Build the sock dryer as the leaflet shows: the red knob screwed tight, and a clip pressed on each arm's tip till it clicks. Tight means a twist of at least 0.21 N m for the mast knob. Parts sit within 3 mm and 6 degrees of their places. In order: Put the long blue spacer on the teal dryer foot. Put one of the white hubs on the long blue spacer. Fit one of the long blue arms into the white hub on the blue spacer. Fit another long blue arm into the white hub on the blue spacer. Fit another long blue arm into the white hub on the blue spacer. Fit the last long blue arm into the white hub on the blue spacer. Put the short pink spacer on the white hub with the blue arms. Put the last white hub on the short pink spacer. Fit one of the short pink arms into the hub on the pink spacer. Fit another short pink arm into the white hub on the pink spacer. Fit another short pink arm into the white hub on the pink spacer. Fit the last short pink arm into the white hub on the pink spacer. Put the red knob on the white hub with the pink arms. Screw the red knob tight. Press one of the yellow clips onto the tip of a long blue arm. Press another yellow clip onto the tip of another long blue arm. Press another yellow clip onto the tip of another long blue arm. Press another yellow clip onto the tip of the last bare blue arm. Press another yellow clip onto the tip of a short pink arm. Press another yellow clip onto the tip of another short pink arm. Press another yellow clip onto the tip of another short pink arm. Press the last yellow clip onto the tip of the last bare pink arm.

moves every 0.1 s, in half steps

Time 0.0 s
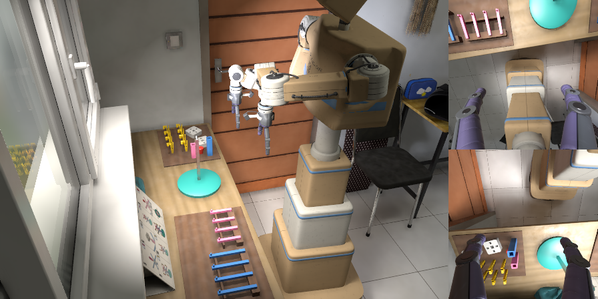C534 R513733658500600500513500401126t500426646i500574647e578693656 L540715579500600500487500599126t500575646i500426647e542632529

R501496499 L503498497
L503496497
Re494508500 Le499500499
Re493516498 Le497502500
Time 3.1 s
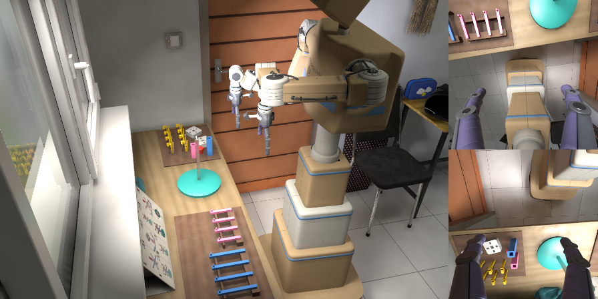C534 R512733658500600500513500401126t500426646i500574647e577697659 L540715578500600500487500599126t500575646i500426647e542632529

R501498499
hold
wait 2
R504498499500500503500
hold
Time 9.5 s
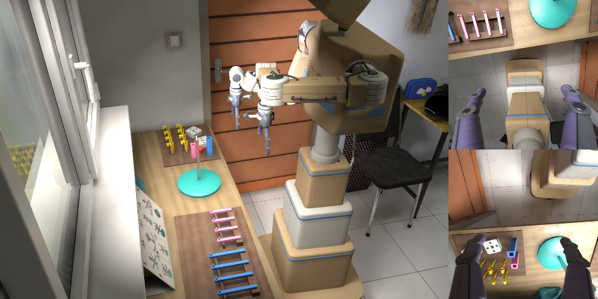C534 R512735658499600500513500401126t500426646i500574647e578698659 L540715578500600500487500599126t500575646i500426647e542632529

hold
hold
hold
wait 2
R501498499499500501500
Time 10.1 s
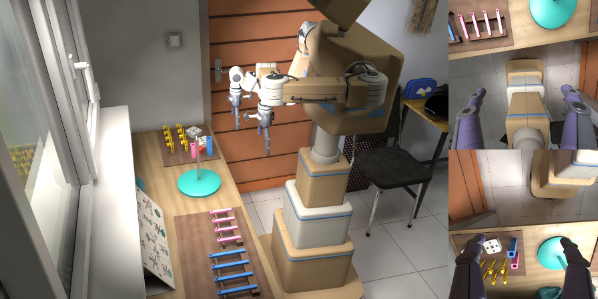C534 R512735658499600500513500401126t500426646i500574647e577699658 L540715578500600500487500599126t500575646i500426647e542632529

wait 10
R501498499
hold
hold
hold
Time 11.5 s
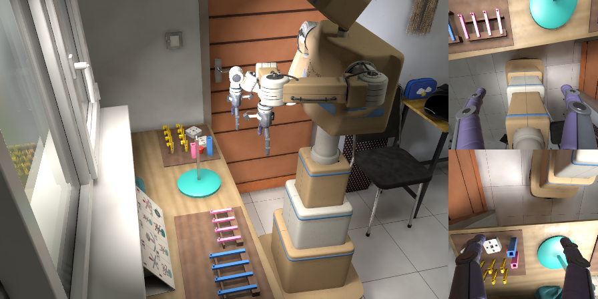C534 R512735658498600499513500401126t500426646i500574647e577699658 L540715578500600500487500599126t500575646i500426647e542632529

Re497506503 Le500502500
R504498499
hold
R501496499501500501500
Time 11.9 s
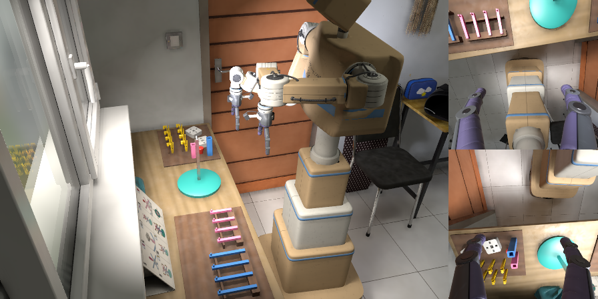C534 R512735658498600500513500401126t500426646i500574647e577700659 L540715578500600500487500599126t500575646i500426647e541633529

hold
hold
hold
R503498497
hold
hold
hold
hold
hold
R501498499
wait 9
Re496506499 Le500500500
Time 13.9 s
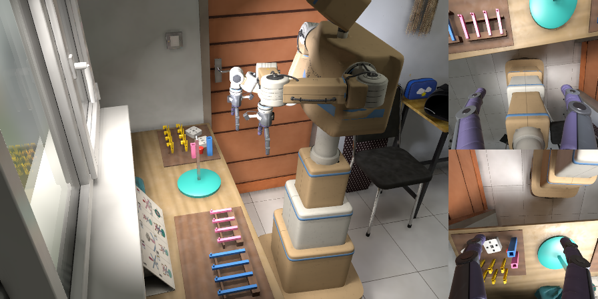C534 R512735658498600500513500401126t500426646i500574647e577700659 L540715578500600500487500599126t500575646i500426647e541633529

R501498499
hold
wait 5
R503498497
hold
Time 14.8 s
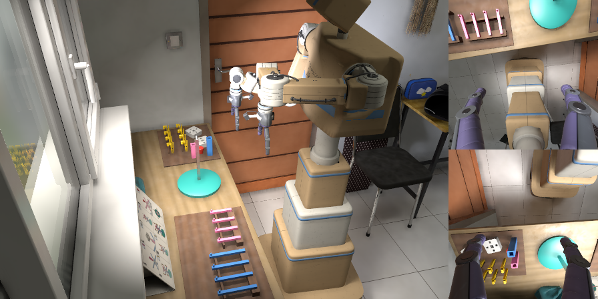C534 R512736658498600500513500401126t500426646i500574647e577700659 L540715578500600500487500599126t500575646i500426647e541633529

hold
hold
hold
hold
R503498500
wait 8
R501498499500500503500
hold
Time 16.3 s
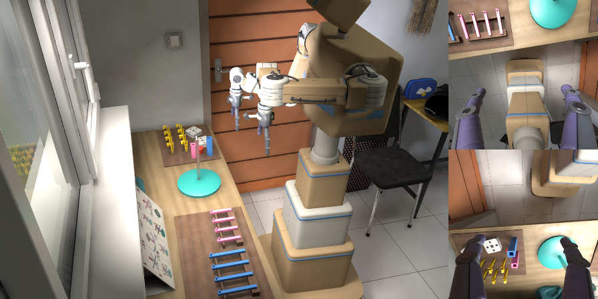C534 R512736658497600500513500401126t500426646i500574647e578701659 L540715578500600500487500599126t500575646i500426647e541633529

hold
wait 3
Re493504498 Le500500500
R503498497
hold
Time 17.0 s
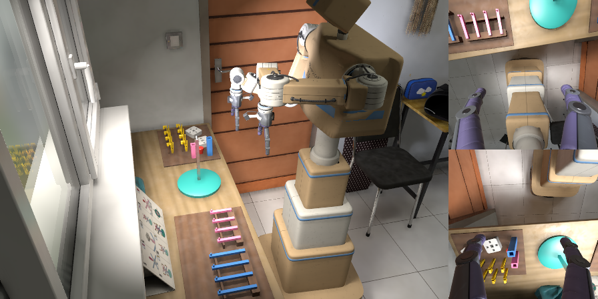C534 R512736658497600500513500401126t500426646i500574647e578701658 L540715578500600500487500599126t500575646i500426647e541633529

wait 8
R501498499
hold
hold
hold
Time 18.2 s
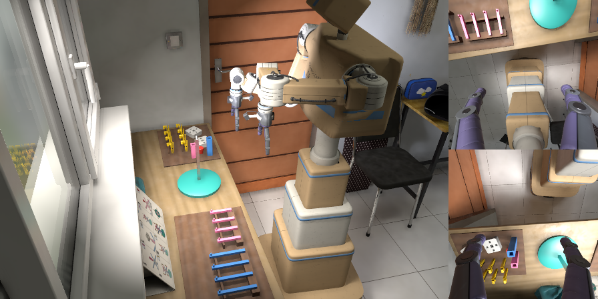C534 R512736658496600500513500401126t500426646i500574647e578701658 L540715578500600500487500599126t500575646i500426647e541633529

R504498499e496502490
hold
hold
hold
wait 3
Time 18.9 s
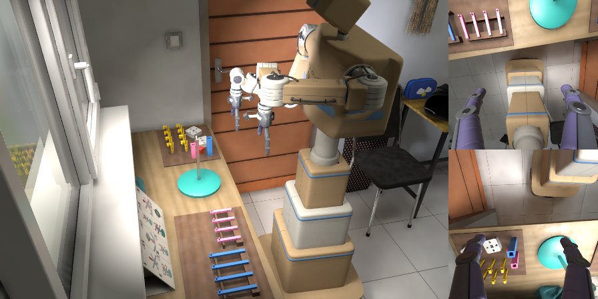C534 R512736658497600500513500401126t500426646i500574647e578702657 L540715578500600500487500599126t500575646i500426647e541633529

Re496500510
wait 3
R501498499
hold
hold
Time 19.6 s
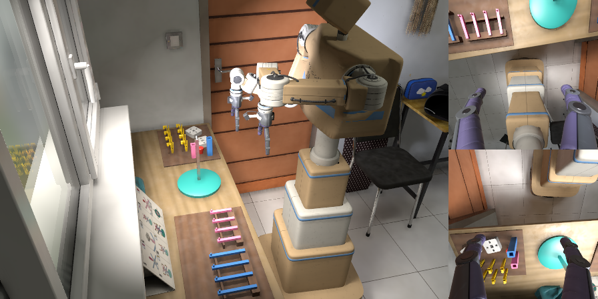C534 R512737658496600500513500401126t500426646i500574647e578702658 L540715578500600500487500599126t500575646i500426647e541633529

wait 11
R503498497
hold
hold
R503498500e496506501 Le500500500
hold
hold
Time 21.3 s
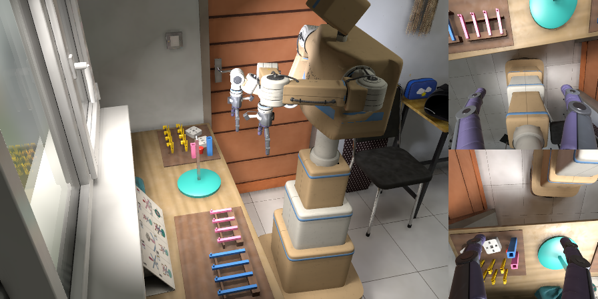C534 R512737658496600500513500401126t500426646i500574647e578703658 L540715578500600500487500599126t500575646i500426647e541633529

hold
R503498497e499500490
hold
hold
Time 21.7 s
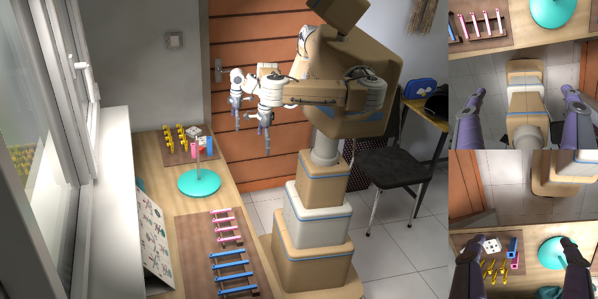C534 R512737658496600500513500401126t500426646i500574647e578703657 L540715578500600500487500599126t500575646i500426647e541633529

hold
hold
Re498500510
hold
R501498499
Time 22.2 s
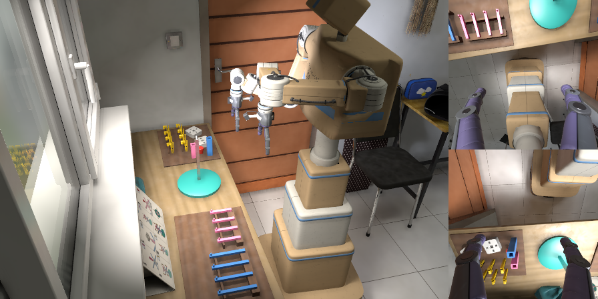C534 R512737658496600500513500401126t500426646i500574647e578703658 L540715578500600500487500599126t500575646i500426647e541633529

hold
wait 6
R503498500500500503500
hold
R503498497
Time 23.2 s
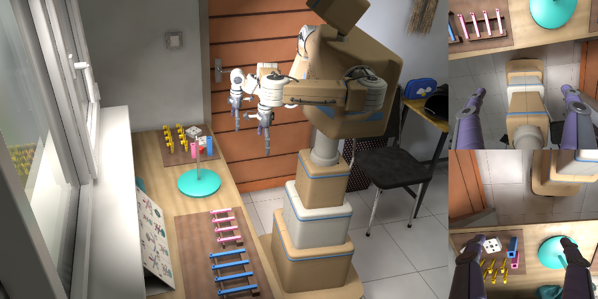C534 R512737658495600500513500401126t500426646i500574647e578703658 L540715578500600500487500599126t500575646i500426647e541633529

R503498497
hold
Re494504491
hold
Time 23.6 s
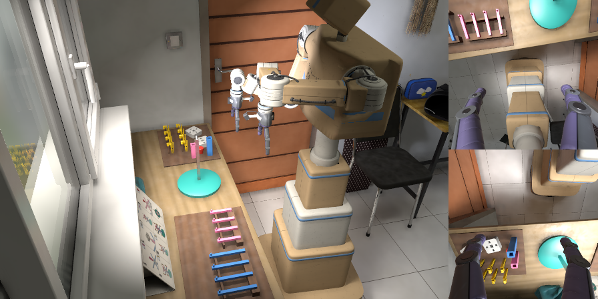C534 R512738658495600500513501401126t500426646i500574647e578703658 L540715578500600500487500599126t500575646i500426647e541633529

hold
hold
hold
hold
Re496500510
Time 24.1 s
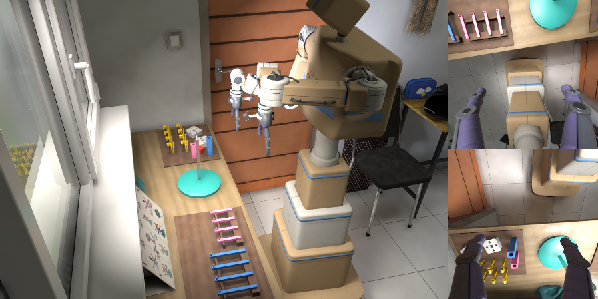C534 R512737658495600500513500401126t500426646i500574647e578704657 L540715578500600500487500599126t500575646i500426647e541633529

hold
R503498500
hold
R503498497
R503498497
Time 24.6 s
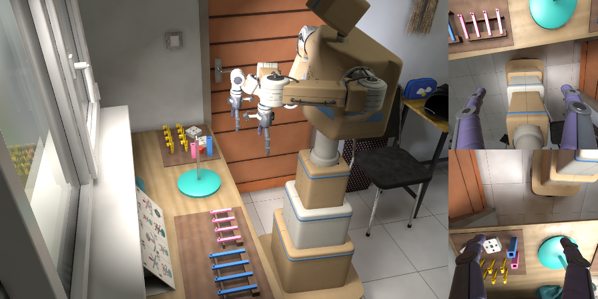C534 R512738658495600500513500401126t500426646i500574647e578704659 L540715578500600500487500599126t500575646i500426647e541633529

hold
hold
hold
hold
R501498499
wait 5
R503498497e494506500 Le500498500
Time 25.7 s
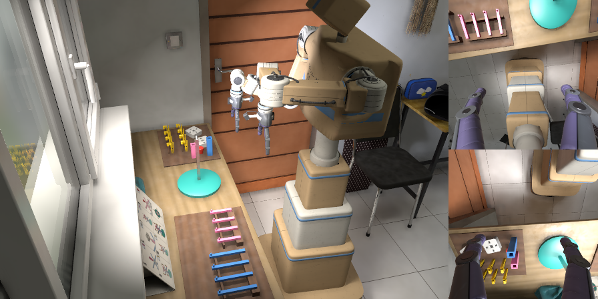C534 R512738658495600500513500401126t500426646i500574647e578704659 L540715578500600500487500599126t500575646i500426647e541633529

hold
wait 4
R501498499
hold
hold
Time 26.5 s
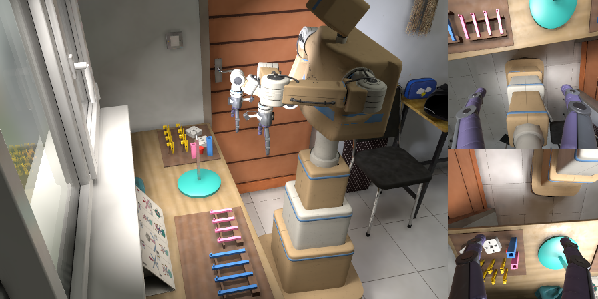C534 R512738658495600500513500401126t500426646i500574647e578705659 L540715578500600500487500599126t500575646i500426647e541633529

hold
hold
R503498500
hold
hold
R503498497
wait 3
R501496499500500503500
R501498499e497506500 Le500502500
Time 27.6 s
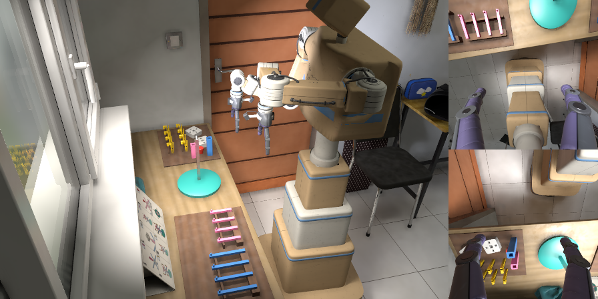C534 R512738658495600500513501401126t500426646i500574647e578705659 L540715578500600500487500599126t500575646i500426647e541633529

hold
hold
hold
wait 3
R501498499
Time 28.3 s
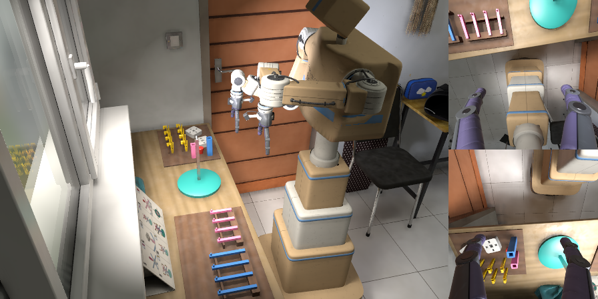C534 R511739658494600500513501401126t500426646i500574647e578705659 L540715578500600500487500599126t500575646i500426647e541633529

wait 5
R503498497
hold
hold
R503498500
hold
hold
hold
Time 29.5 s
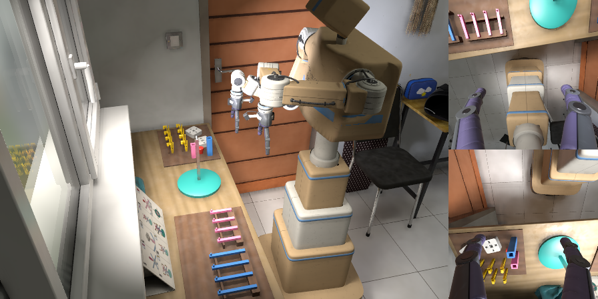C534 R511739658494600500513501401126t500426646i500574647e578706659 L540715578500600500487500599126t500575646i500426647e541633529

Re494504500 Le500500500
hold
R501498499
hold
hold
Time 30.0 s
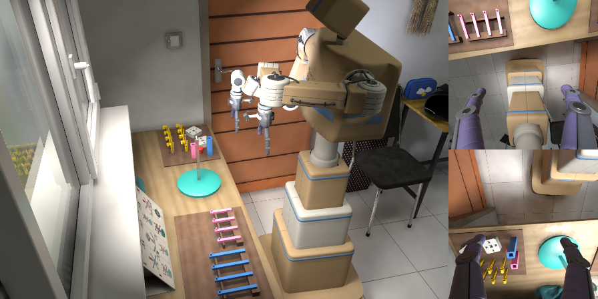C534 R511739658494600500513501401126t500426646i500574647e578706659 L540715578500600500487500599126t500575646i500426647e541633529

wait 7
R501498499
Re496506501 Le500502500
hold
hold
hold
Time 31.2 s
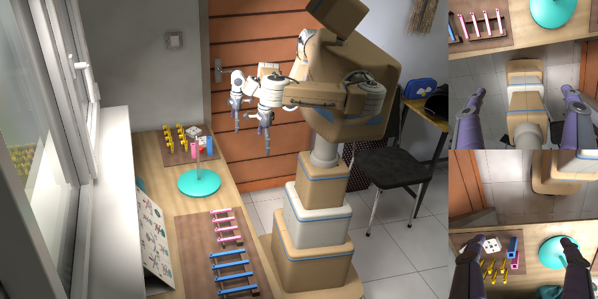C534 R511739658494600500513501401126t500426646i500574647e578707659 L540715578500600500487500599126t500575646i500426647e541633528

R503498497
hold
hold
R501498499500500503500
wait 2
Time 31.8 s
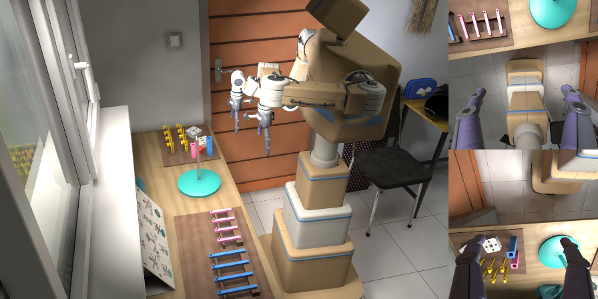C534 R511740658493600500513501401126t500426646i500574647e578707659 L540715578500600500487500599126t500575646i500426647e541633528

hold
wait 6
R501500499
hold
hold
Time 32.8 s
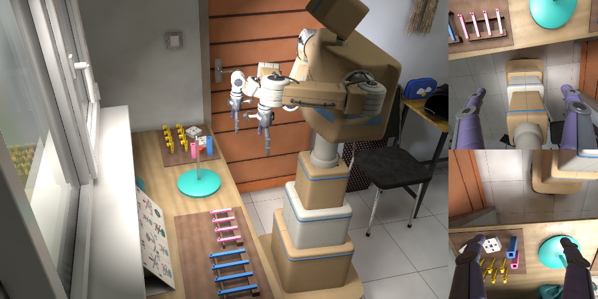C534 R511740658493600500513501401126t500426646i500574647e578707659 L540715578500600500487500599126t500575646i500426647e541633528

hold
Re496504499 Le500500500
hold
hold
hold
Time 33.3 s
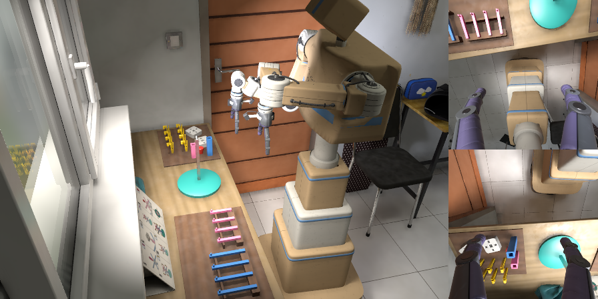C534 R511740658493600500513501401126t500426646i500574647e578708659 L540715578500600500487500599126t500575646i500426647e541633529

hold
hold
hold
R503498497
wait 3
R503498500
Re494506500 Le500502500
R501498499
hold
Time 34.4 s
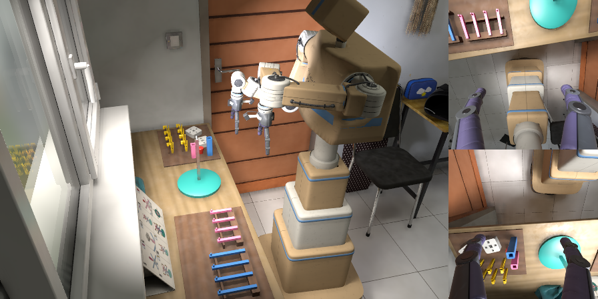C534 R511741658493600500513501401126t500426646i500574647e578709659 L540715578500600500487500599126t500575646i500426647e541633528

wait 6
R501498499
hold
R504498499
Re500502492
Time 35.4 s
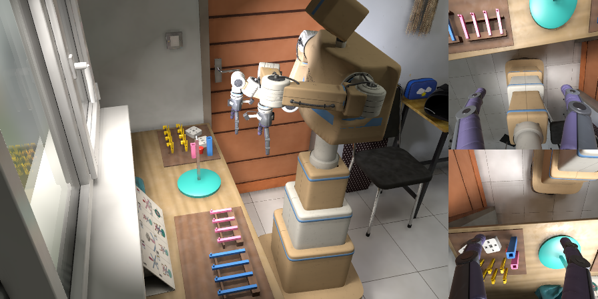C534 R511741658493600500513501401126t500426646i500574647e578708659 L540715578500600500487500599126t500575646i500426647e541633528

hold
hold
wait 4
R501498499501500501500e497502508
Re497502508
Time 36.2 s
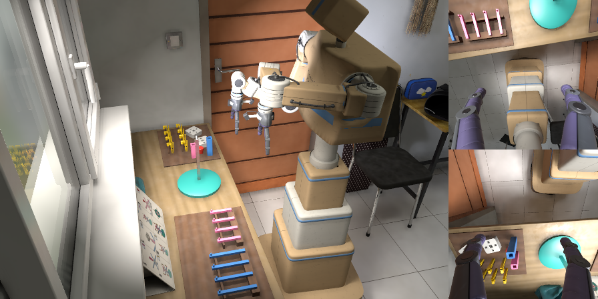C534 R511741658493600500513501401126t500426646i500574647e578709658 L540715578500600500487500599126t500575646i500426647e541633528

hold
hold
hold
hold
R503498497e499500490
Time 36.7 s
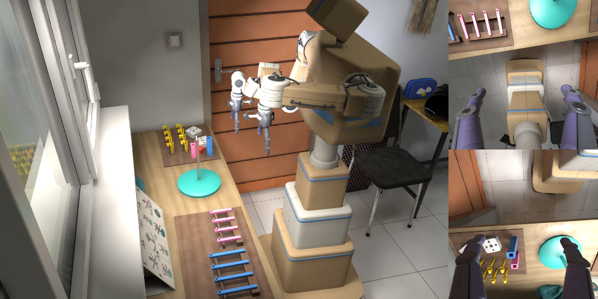C534 R511741658493600500513501401126t500426646i500574647e578709659 L540715578500600500487500599126t500575646i500426647e541633528

hold
hold
hold
hold
Re497500508
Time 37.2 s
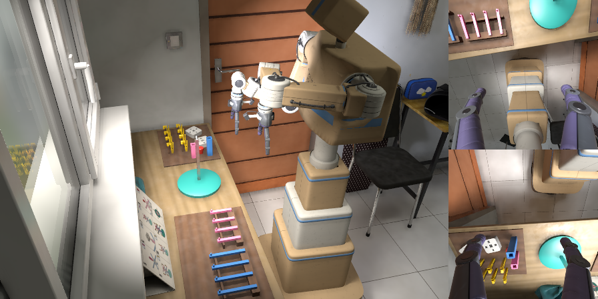C534 R511741658492600500513501401126t500426646i500574647e578709657 L540715578500600500487500599126t500575646i500426647e541633528

hold
R503498500
hold
hold
R501498499499500501500
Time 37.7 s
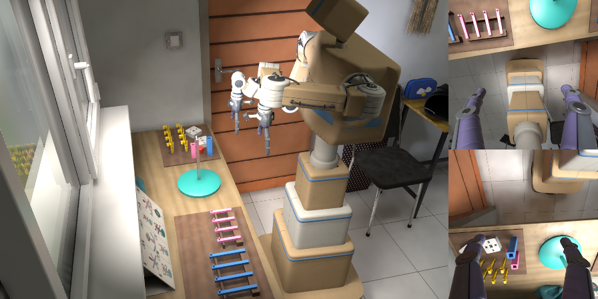C534 R511741658493600500513501401126t500426646i500574647e578709658 L540715578500600500487500599126t500575646i500426647e541633528

hold
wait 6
R503498497
hold
Re496506504 Le500498500
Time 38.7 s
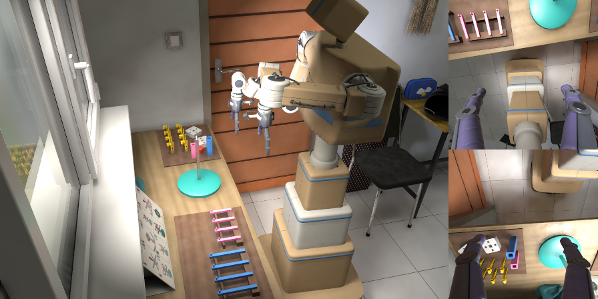C534 R511741658492600500513501401126t500426646i500574647e579709658 L540715578500600500487500599126t500575646i500426647e541633528

hold
R503498500e496502496
Re497498491
hold
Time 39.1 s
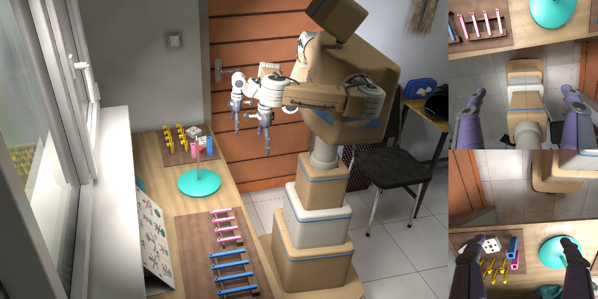C534 R511742658492600500513501401126t500426646i500574647e578710658 L540715578500600500487500599126t500575646i500426647e541633528

hold
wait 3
Re497502508
hold
hold
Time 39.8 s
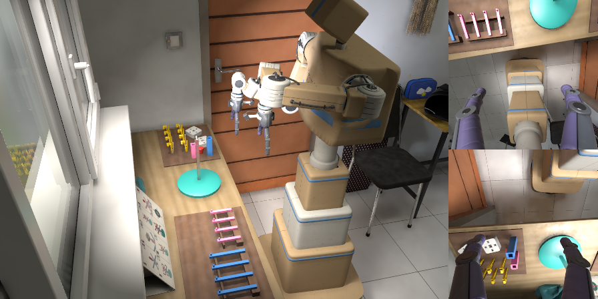C534 R511742658492600500513501401126t500426646i500574647e578710659 L540715578500600500487500599126t500575646i500426647e541633528

R501498499
hold
hold
hold
R504496499501500501500
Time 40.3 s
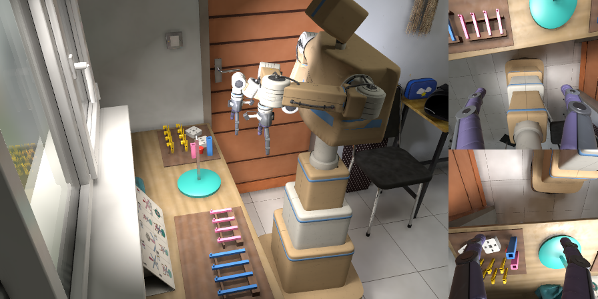C534 R511742658492600500513501401126t500426646i500574647e578710659 L540715578500600500487500599126t500575646i500426647e541633528

R503498497
hold
R501498499
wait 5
R501498499e496506499 Le500502500
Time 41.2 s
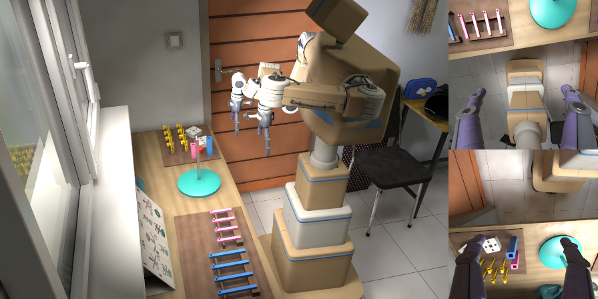C534 R511742658492600500513501401126t500426646i500574647e579710659 L540715578500600500487500599126t500575646i500426647e541633528

hold
hold
hold
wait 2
R504498499
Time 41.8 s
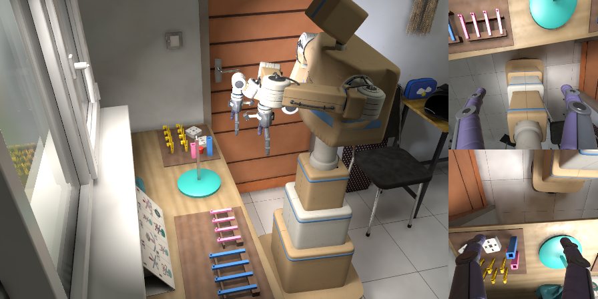C534 R511742658491600500513501401126t500426646i500574647e578711659 L540715578500600500487500599126t500575646i500426647e541633528

hold
R501498499
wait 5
R503498497
hold
hold
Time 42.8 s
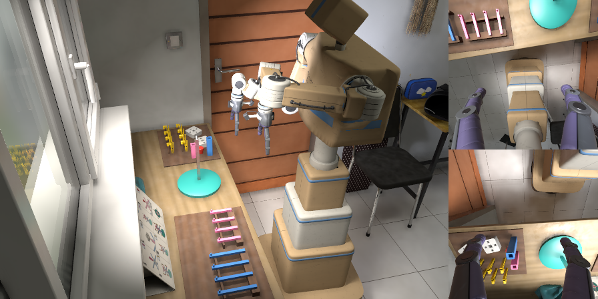C534 R511743658492600500513501401126t500426646i500574647e578711659 L540715578500600500487500599126t500575646i500426647e542633528

hold
R503498500499500501500
Re497506500 Le500500500
R501498499
R501498499501500501500
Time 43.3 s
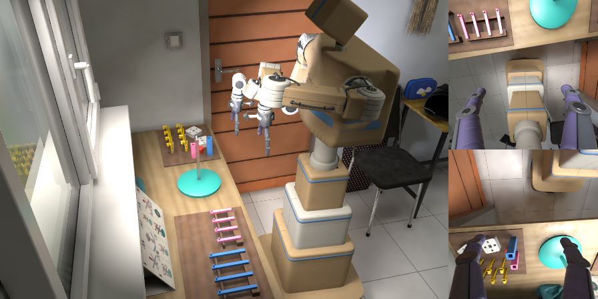C534 R511743658491600499513501401126t500426646i500574647e579712659 L540715578500600500487500599126t500575646i500426647e542634528

R501496499
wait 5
R501498499
hold
hold
hold
hold
R503498497
hold
hold
hold
hold
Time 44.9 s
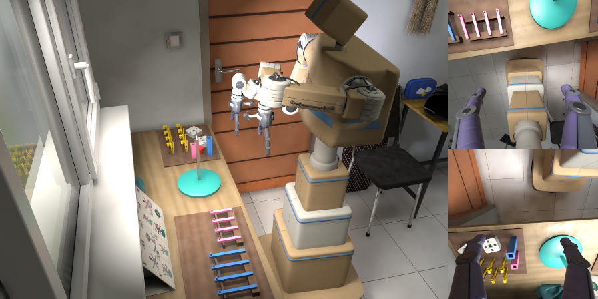C534 R511743658490600500513501401126t500426646i500574647e579712659 L540715578500600500487500599126t500575646i500426647e542633528

Re496506499 Le500502500
R501498499
R501498499
hold
hold
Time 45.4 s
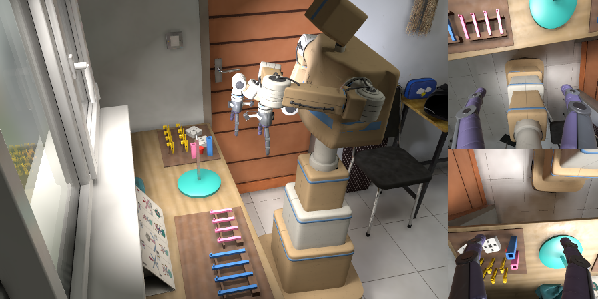C534 R511743658490600500513501401126t500426646i500574647e578713659 L540715578500600500487500599126t500575646i500426647e542634528

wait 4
R501498499
hold
hold
R504498499e499504490
hold
